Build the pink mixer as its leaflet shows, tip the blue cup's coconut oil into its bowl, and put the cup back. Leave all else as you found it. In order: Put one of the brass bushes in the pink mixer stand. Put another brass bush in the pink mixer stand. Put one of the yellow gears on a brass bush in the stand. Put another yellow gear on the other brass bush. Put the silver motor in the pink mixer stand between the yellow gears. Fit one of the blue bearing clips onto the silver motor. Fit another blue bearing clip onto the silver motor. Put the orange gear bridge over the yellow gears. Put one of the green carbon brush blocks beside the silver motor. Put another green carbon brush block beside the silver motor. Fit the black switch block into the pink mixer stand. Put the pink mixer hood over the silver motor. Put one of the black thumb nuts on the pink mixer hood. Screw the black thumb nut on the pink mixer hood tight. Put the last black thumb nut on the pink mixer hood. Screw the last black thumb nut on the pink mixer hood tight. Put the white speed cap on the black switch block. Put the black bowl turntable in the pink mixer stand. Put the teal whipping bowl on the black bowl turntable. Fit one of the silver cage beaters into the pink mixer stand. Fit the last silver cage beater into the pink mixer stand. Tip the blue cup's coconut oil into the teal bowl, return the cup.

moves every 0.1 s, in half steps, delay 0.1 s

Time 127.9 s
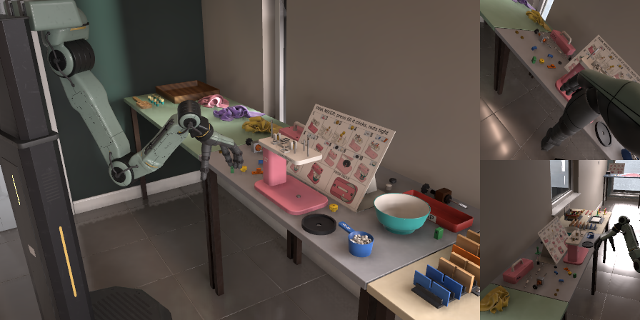C523 R476651595500600500569500573115t519487648i527625649m505626650r484626645e398648594

hold
Rm500498500
Ri497500500m500477498r500488501
Ri495500500m501448482r500451492
Ri493500499m502436455r502430465
Rm502454450r503441438
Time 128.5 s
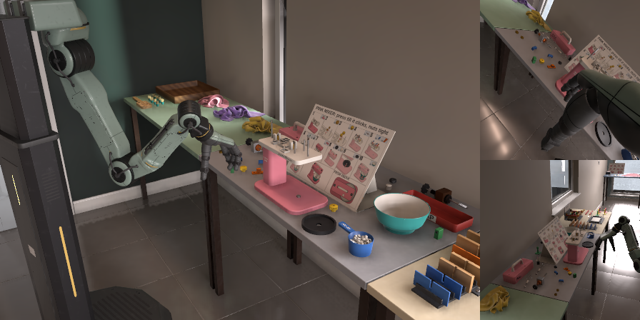C523 R476651594500600500569500573092t519487648i522623649m506572630r483575635e398648594

Rm502480465r504473445
Rm501496486
Rm500498492r500500491
Ri500501500m500500494
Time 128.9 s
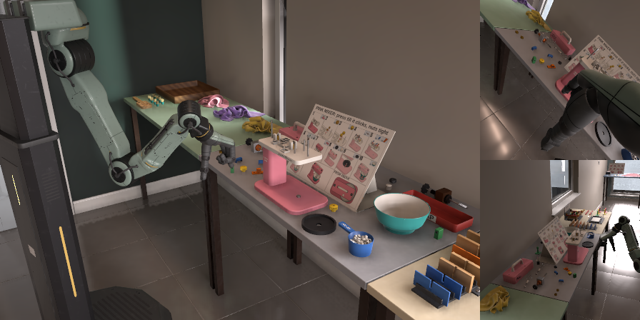C523 R476651594500600500569500573081t520487647i520621650m508553594r487548580e398648594

R506502512t500503501i500497500
R515508530500502503500t500507501i500494500
R519512551502504504500t500510501i500491500
R519514569500504503500t500511500i500490500
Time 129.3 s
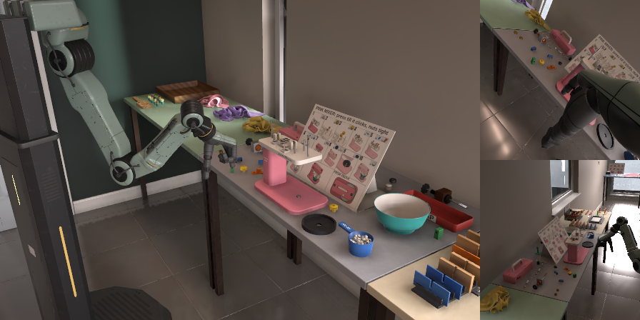C523 R479652601498600501570501572070t520494649i520614650m508553590r487548580e398648597

R515516584502504501500t500510500i500490500
R507518590502504501500t500510500i500490498
R502516591500504500500t500510500i500490492
R501516592t500510495i501490486
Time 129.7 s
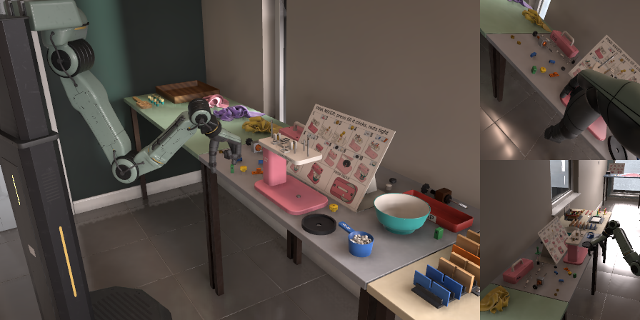C523 R481656620496600501572502569050t520507649i520600647m508553590r487548580e396650605

R499516591501502498500t501511488i502491483
R498516593t501510484i502491488
R498516593501502498500t501506487i501491495
R496516592t501506491i501490499
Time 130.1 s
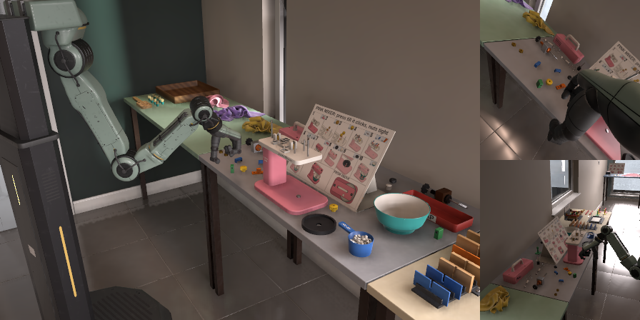C523 R481660641497600500573502568031t521520633i522587630m508553590r487548580e393651612

R496516592503502500500t501508495i501495500
R496516592t501510498i501496500
R496516592501502498500t500500501i501497499
R495516590t501506498i502489496m500500497r500500497
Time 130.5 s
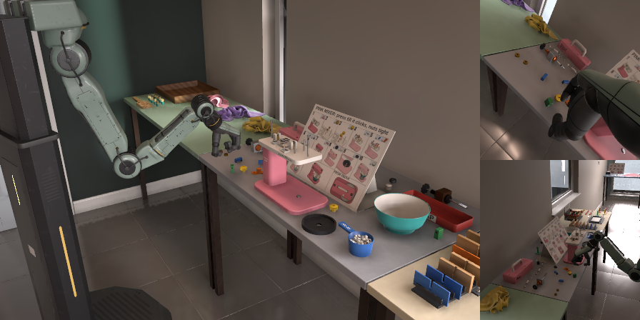C523 R480664661496600501574502567019t522529629i524580630m508553590r487548580e392651618

R493516592502502497500t500500499i499500500m500499500r499500500
R492518591t500504499m500500501r500500501
R492518591502502497500
R492518591502502497500i500502501
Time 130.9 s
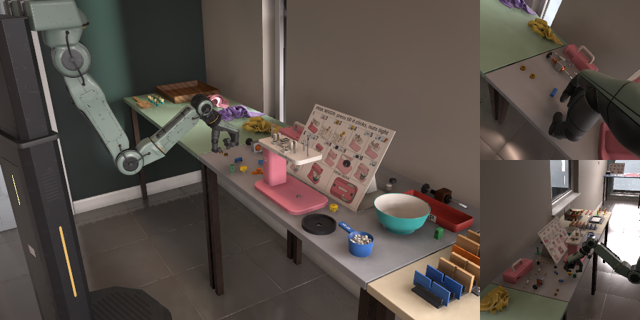C523 R478668682498600501575501566016t522532628i523580630m508552590r487548580e391650624

R493518592502502497500t500501500
R495518590502502497500
R493518589502502497500
R492520591501504496500
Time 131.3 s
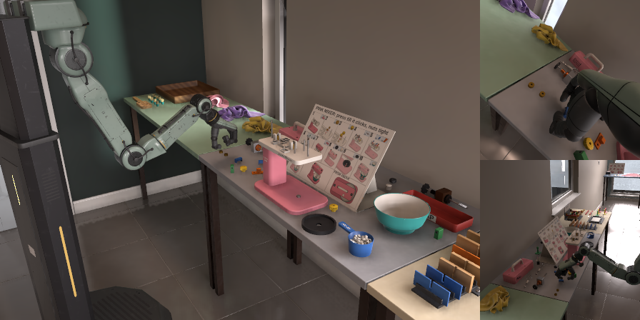C523 R476672702499600502576499565015t522533628i523580631m508553590r487548580e392649632

R491524585501504496500
R492526578501502496500
R492528558
R495528535502500497500
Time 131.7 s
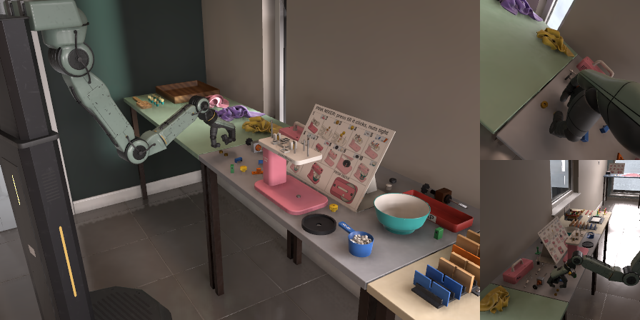C523 R474678719502600501577498564015t522533628i523580631m508553590r487548580e393646639

R498522516
hold
hold
hold
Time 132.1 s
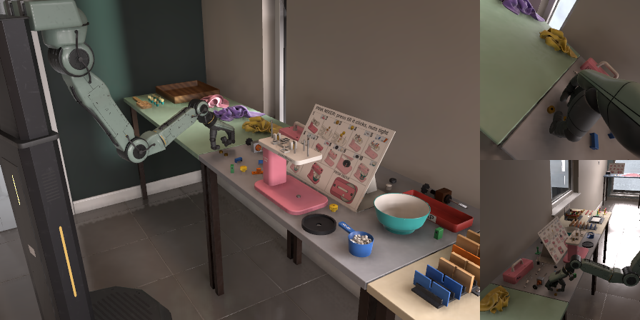C523 R474681721503600502577497564015t522533628i523580631m508553590r487548580e392647640

R500500500
R499504502
R493516505
R490530510
R492534507500502500500
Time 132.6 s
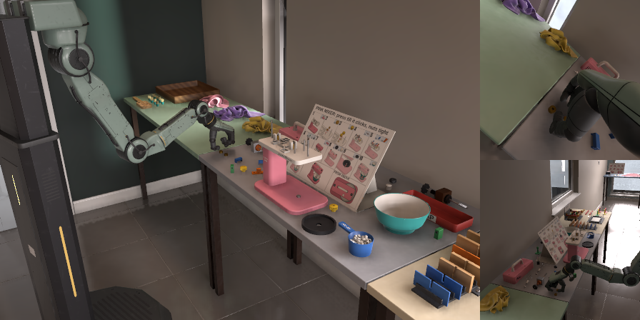C523 R473684722503600502577497563015t522533628i523580631m508553590r487548580e391647639

R498526503
R500514500
hold
hold
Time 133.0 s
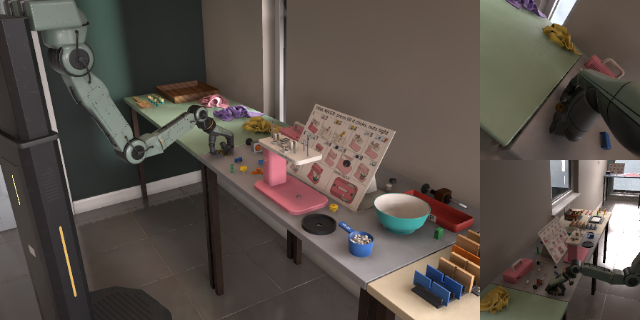C523 R472687723503600502578496563015t522533628i523580630m508553590r487548580e390647639

Rt500502500i500498500
Rt500504500i500495500
hold
Rt500503501i501496501
Rt500502501i501496501
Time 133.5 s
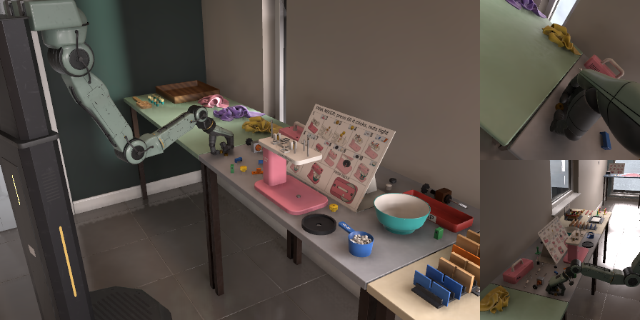C523 R473687723503600503578496563009t523536628i524575630m508553590r487548580e390647639

Ri501496501
Rt500502500i500495500
Rt500503500i500495500
Rt500500499i500498499
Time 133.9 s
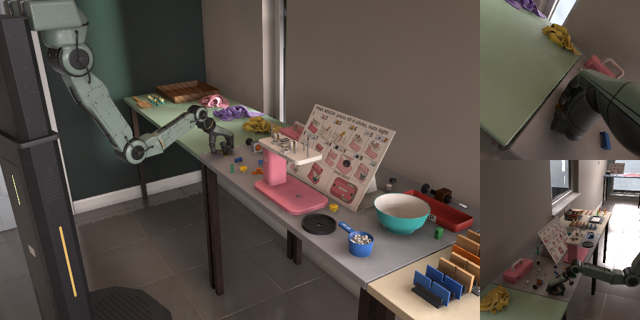C523 R473687723503600503578496563005t522538629i524571631m508553590r487548580e390647639

Rt500504498i500496498m500500497r500500497
Rt501508496i502492495m500499496r500500496
Rt501509496
Rt501510496i502491496m500500496r500500496
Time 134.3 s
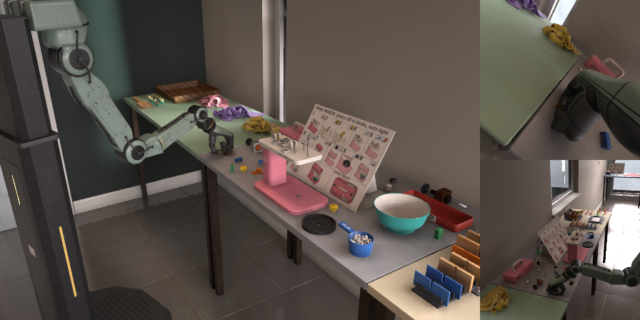C523 R473688723503600502578496563003t523539627i525570630m508552586r487548576e390647639

Rt501509497m500500496
Rm500500496r500500497
Rm500500496r500501497
hold
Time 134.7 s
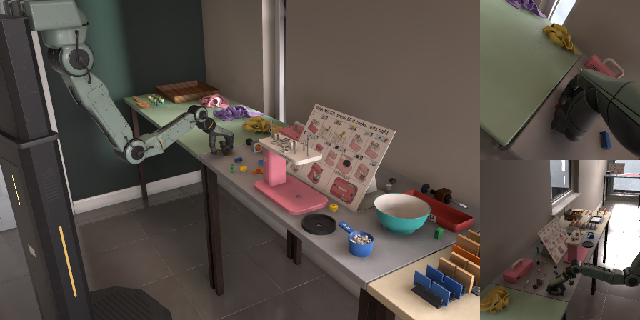C523 R473688723503600502578496563003t523539628i525570630m508552581r487549572e390647639

R499500502m500500496r500501497
R499488502
R500474500m500501497r500501497
R501458498
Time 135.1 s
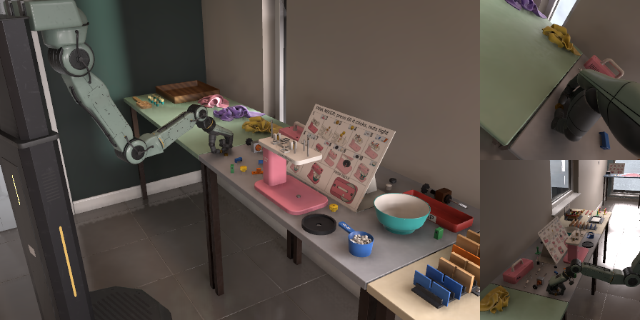C523 R472685723503600502578496563003t523539628i525570630m508552577r487550569e391647639

R505452494
R515454484499500502500m500501499r499501499
R529458470496498505500
R546456452495498506500
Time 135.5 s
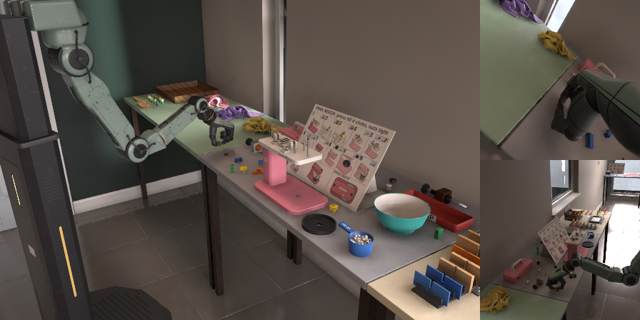C523 R477674718501600501577499564004t523539628i525570630m508554576r486551567e394646640

R560454438495498506500
R570456425494498508500
R575456419494496508500
R576456417494496508500
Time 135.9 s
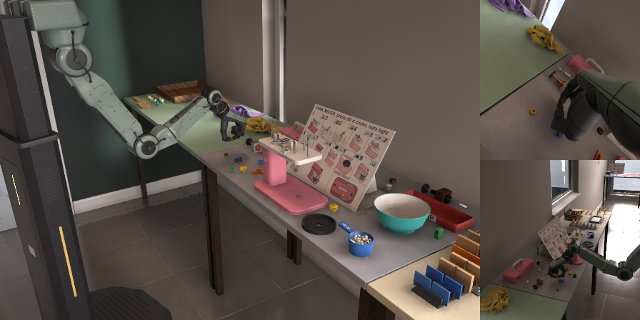C523 R490665703496600497576504565004t523539628i525570630m508554576r486551567e406641639

R578458419494496508500
R578458419492496507500
R576456417492496507500
R576456417495496506500
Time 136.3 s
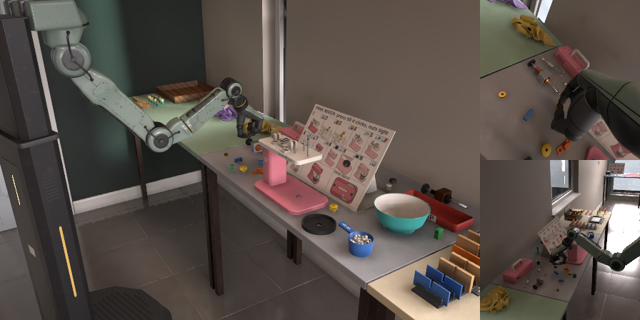C523 R507655684491599492573512567004t523539628i525570630m508554576r486551567e422632635

R576456417495496506500
R574454416496496505500
R573454415496496505500
R569454414498496503500
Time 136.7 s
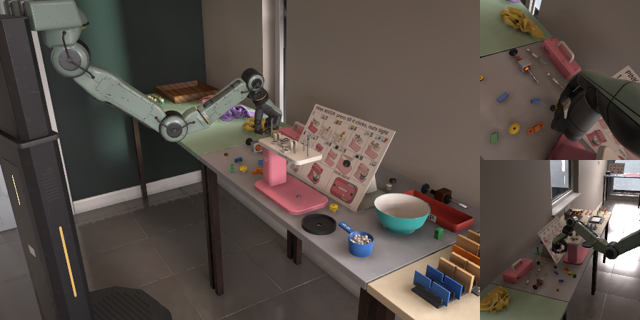C523 R524646665486598489570517569004t523539628i525570630m508554576r486551567e438618628

R564452413499496502500
R562452409
R559454406500498500500
R554456403502496497500
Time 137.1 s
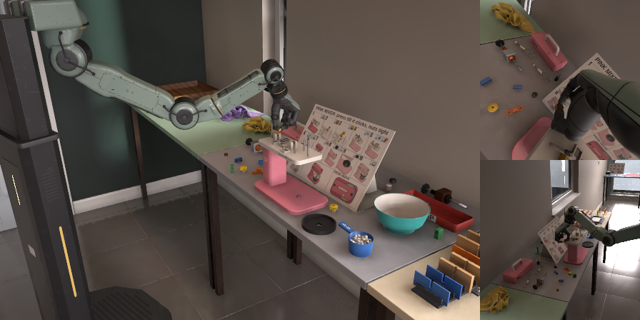C523 R538635645485598488568519571004t523539628i525570630m508554576r486551567e450603619

R548458398505496494500
R540462392506496492500
R533468391510496490500
R525476395513498487500
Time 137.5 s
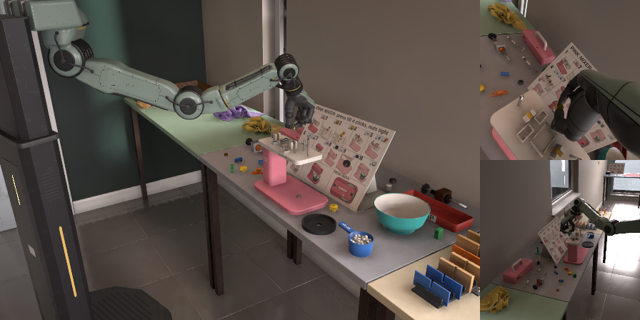C523 R548627622490599494566511574004t523539628i525570630m508554576r486551567e455592604

R518484400512498484500
R512494415511498486500
R507502434509500489500
R502514458506500492500
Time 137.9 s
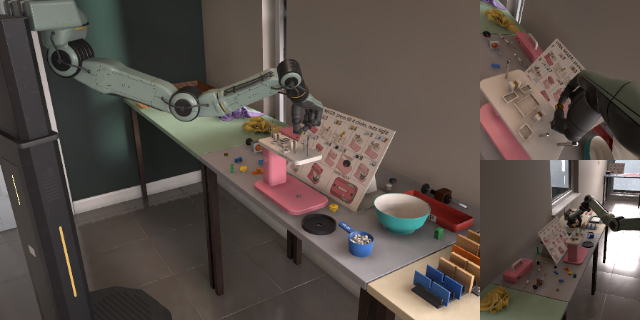C523 R551625603501600502566498575004t523539628i525570630m508554576r486551567e454592591

R500520477504500495500
R502512491
hold
hold
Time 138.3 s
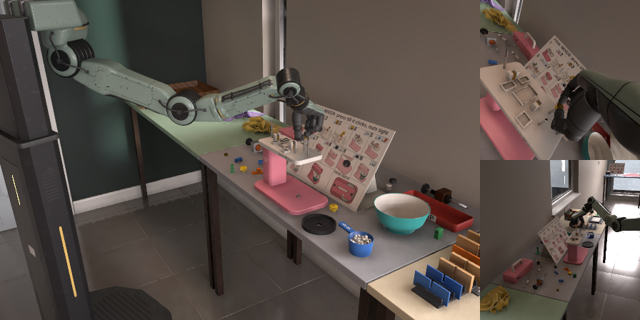C523 R552628600503600504566495575004t523539628i525570630m508554576r486551567e453593589

hold
hold
R500500500498500499500
R499504502498500496500
R500508503498500496500
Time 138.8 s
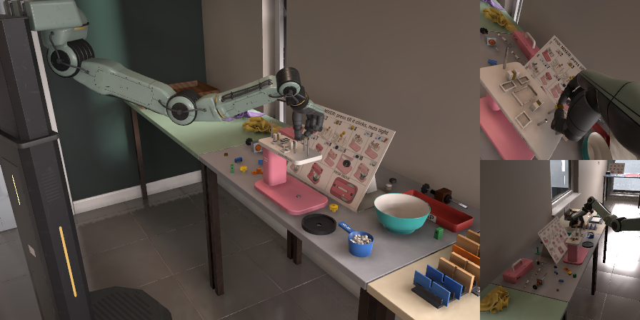C523 R552628600504600503566495575004t523539628i525570630m508554576r486551567e452595590

R500508503
R502506501498500499500
R500506500
R500504500
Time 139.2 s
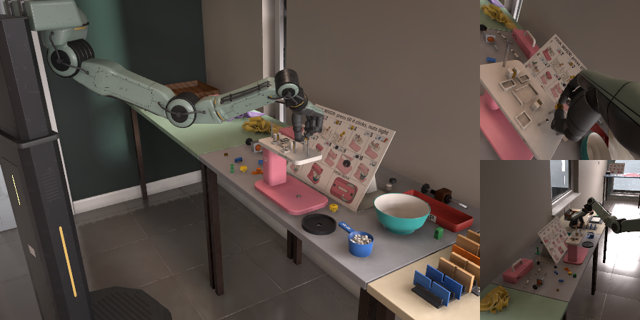C523 R552630600505600502566495575004t523539628i525570630m508554576r486551567e452596590

R500504500
R500506500
R500508500
R500510500
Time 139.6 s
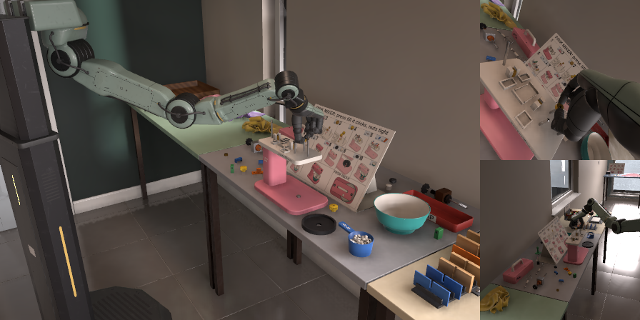C523 R552631600505600502566495575004t523539628i525570630m508554576r486551567e452596590

R498510499
R498510499
R500510500
R499512502
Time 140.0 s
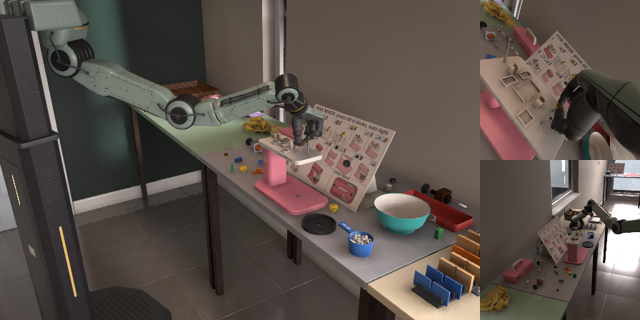C523 R552634600505600502566495575004t523539628i525570630m508554576r486551567e451597590

R499512502
R500512500
R500510500
R498510499
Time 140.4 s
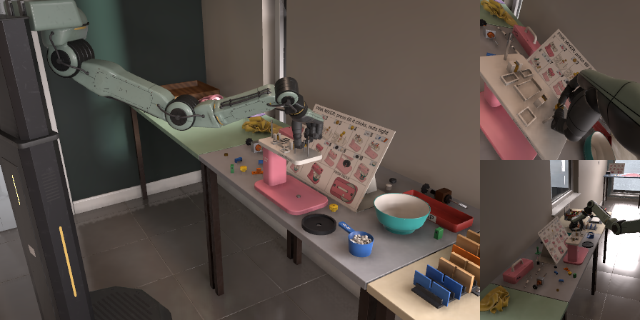C523 R552636600505600502566495575004t523539628i525570630m508554576r486551567e451598590

R500510500
R500512500
R500510500
R500510500
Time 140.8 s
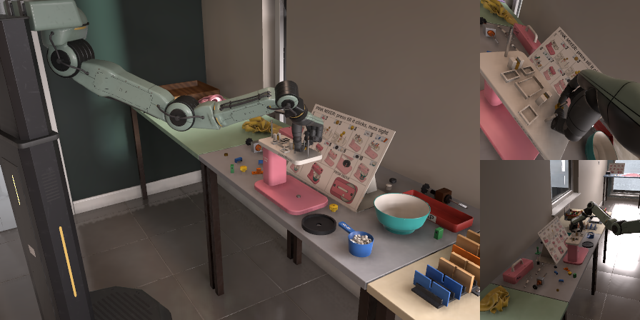C523 R552639600505600502566495575004t523539628i525570630m508554576r486551567e451599590

R500506500
R499504502
R499504502
hold
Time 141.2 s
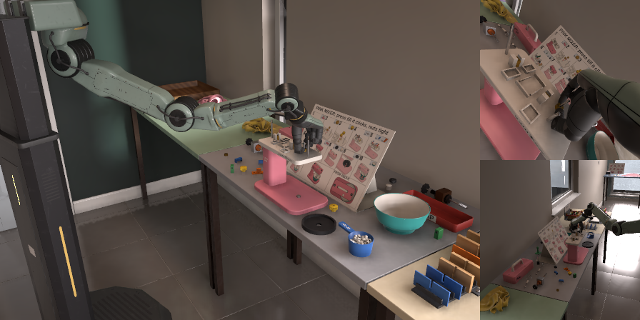C523 R552640600505600502566495575004t523539628i525570630m508554576r486551567e450599590

R500504500
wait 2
R500502500
R498500499t501507498i500493497
Rt500502499i500497499
Rt500499500i501500500
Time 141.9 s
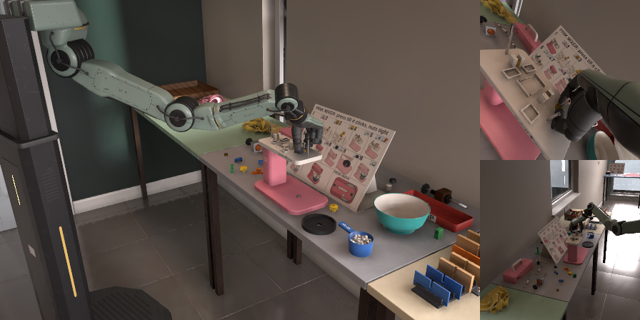C523 R552640600505600502566495575004t523539628i524570630m508554576r486551567e450599590

Ri501501500
Rt500499500
Rt500499500i500501500
Rt500496500i499503500
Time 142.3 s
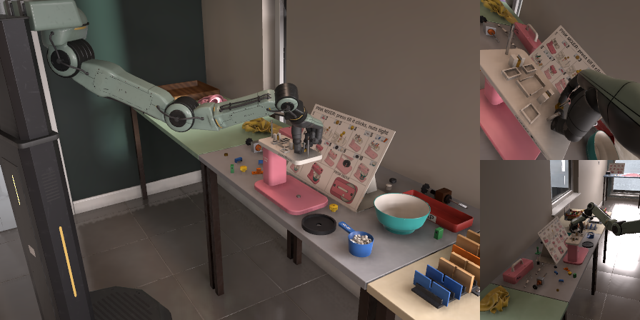C523 R552640600505600502566495575006t523538628i525571630m508554576r486551567e450599590

Rt500493501i499508500m500499504r500499503
Rt500493501i498509500m500498508r500499506
Ri498507500m500498509r501499506
Ri499501500m500500508r501499507
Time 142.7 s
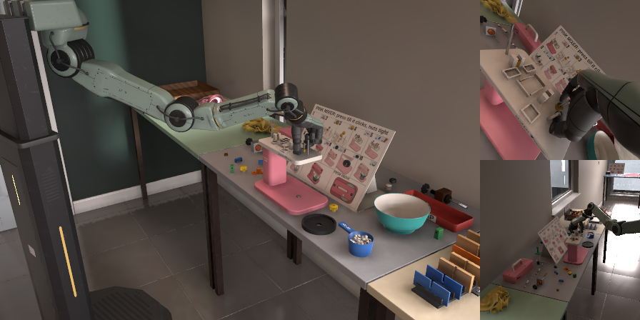C523 R552640600505600502566495575016t523531628i523580630m508552583r486550573e450599590

Rm500500506r500499506
Rt499499501i500498500r500499505
Rm500500502r500499503
hold
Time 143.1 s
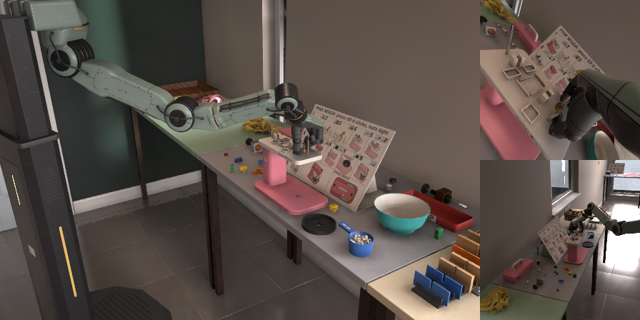C523 R552640600505600502566495575016t522531628i523579630m508552589r487548580e450599590

R500498500
R500482500t500500501
R502464501i500501500
R501450506t500502500
R497448513499500502500
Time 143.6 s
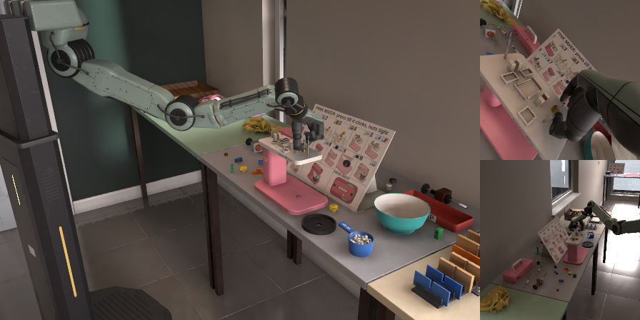C523 R552633600505600502566495575016t522531629i523580630m508552589r487548580e451597590

R496458527498500506500
R496472543498500509500
R495488567498498512500
R491502585498498516500
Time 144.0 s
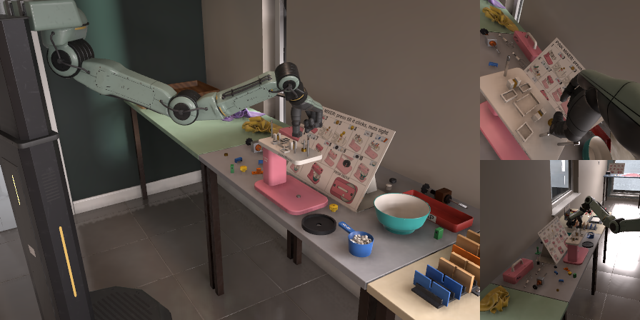C523 R551626610499600501566500576015t522532629i523580630m508552589r487548580e454594595

R483514602496500515500
R477520612496502512500
R469528613497502510500
R463530611497504508500
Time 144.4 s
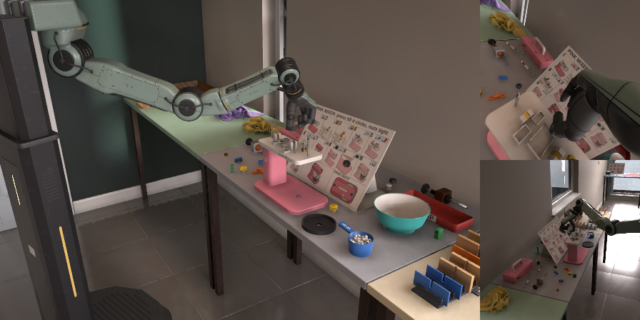C523 R545631634489599498566509575015t522532629i523580630m508552589r487548580e453597609

R457534609496504505500
R449534605499504502500
R442538602500504500500
R437542595498506499500
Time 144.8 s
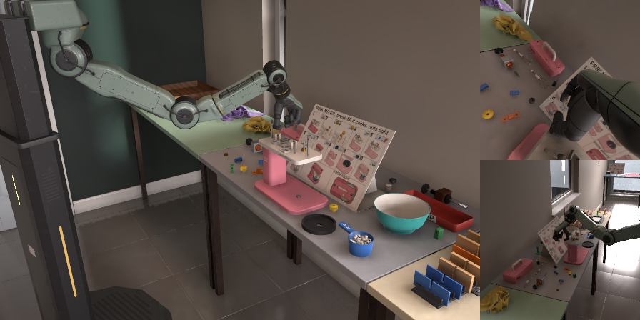C523 R532640660488599496569511572015t522532629i523580630m508552589r487548580e445610622

R432546589500506497500
R427548585501504496500
R422550581501504496500
R421550577501506496500
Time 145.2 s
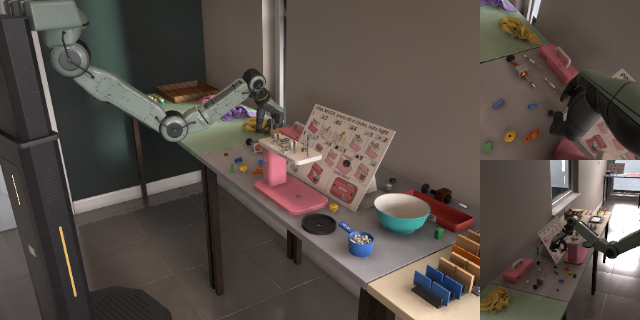C523 R518649676491600497572509569015t522532629i523580630m508552589r487548580e431625631

R419552576502506494500
R419552576502506494500
R417552575502506494500
R419554573503504492500
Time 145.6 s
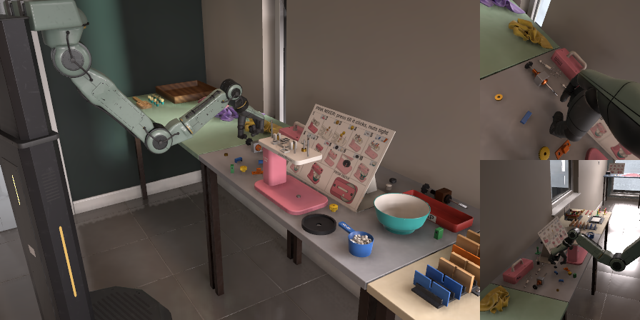C523 R500660693496600498576504565015t522532629i523580630m508552589r487548580e413638636

R423558571505504491500
R428560568505504494500
R441560555504502495500
R456556539504500495500
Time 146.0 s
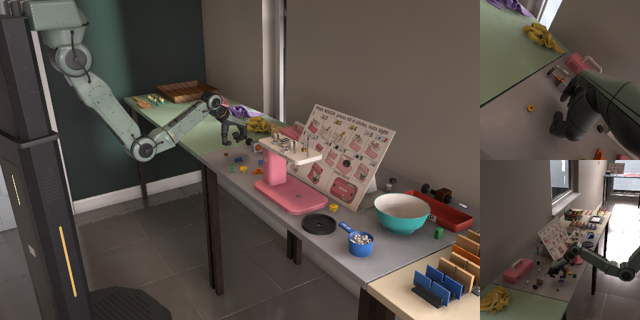C523 R485674708501600501577498563015t522532629i523580630m508552589r487548580e398645637

R473548524502500497500
R487536513
R493520505
hold
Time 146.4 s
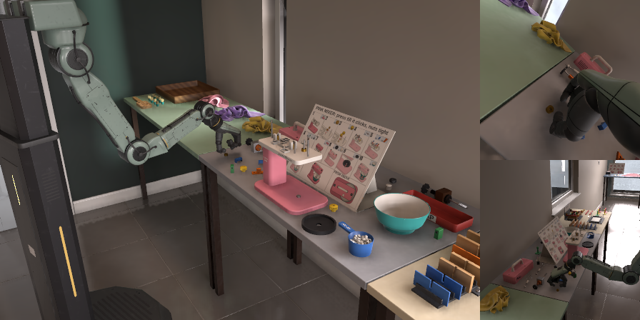C523 R481682712503600502577497563015t522532629i523580630m508552589r487548580e394647636

hold
hold
R495512506
R488524511
R490530510
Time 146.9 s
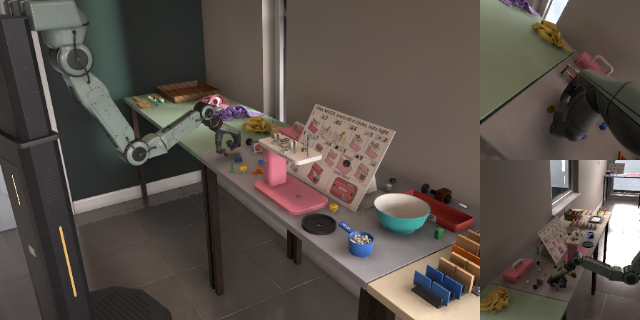C523 R480684712503600502577497563015t522532629i523580630m508552589r487548580e393647636

R495526503501500498500
R498516499
hold
hold
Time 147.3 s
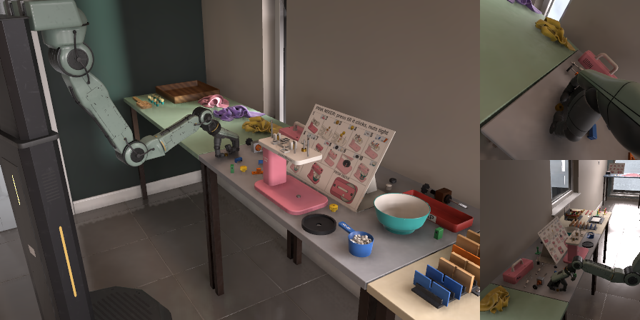C523 R479687713503600503577496563015t522533629i523580630m508552589r487548580e392648635

Rt500501500i500498500
Rt500504500i500495500
hold
Rt500504500i500495500
Ri500495500
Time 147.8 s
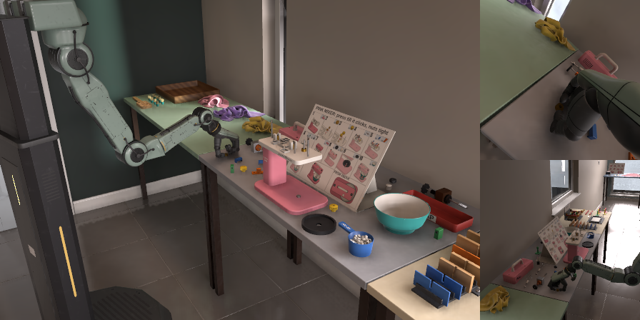C523 R479687713503600503577496563009t522536628i524576630m508552589r487548580e392648635

hold
Rt500502500i500495500
Ri500498500
Ri500498499r500500499
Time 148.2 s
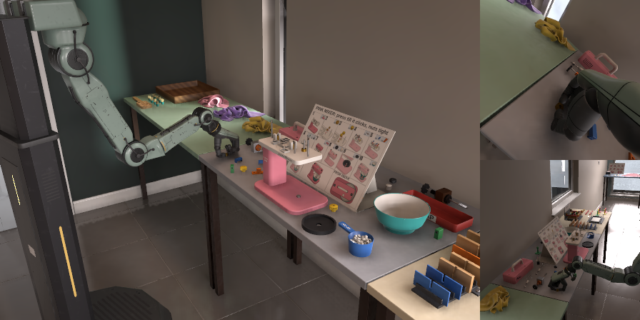C523 R479687713503600503577496563005t522538628i524571630m508552589r487548580e392648635

Rt501505498i501495497m500500497r500500497
Rt501508496i501491495m500500496r500500496
hold
Rt501509497i501491497m500500496r500500497
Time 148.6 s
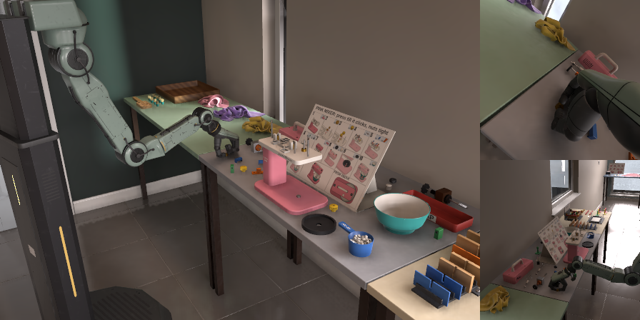C523 R479688713503600503577496563003t522539627i524570629m508552586r487548576e392648635

Rm500500496r500500497
Rm500500496r500500497
R500500500i502491496m500500496r500501497
R500490500m500500496r500501497
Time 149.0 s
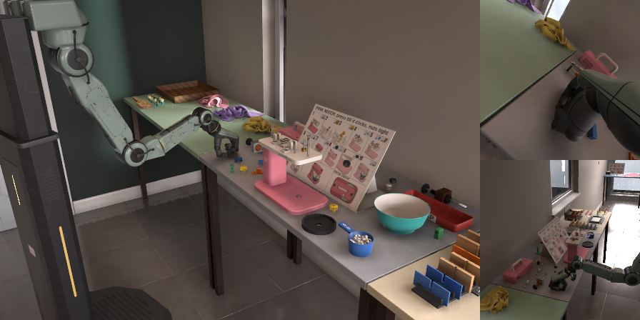C523 R479688713503600503577496563003t522539628i524570630m508552581r487548573e392648635

R500474500
R501458498m500501497r500501497
R504450495499500502500
R518448484498500503500
